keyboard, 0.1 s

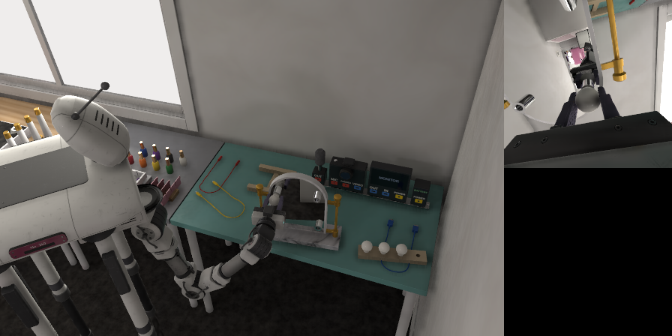R -6 1179 1180, 26 0 97, -97 -3 26, 37. Base. Camera 1415, -5 66 75, 100 8 0

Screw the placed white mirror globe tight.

> z15
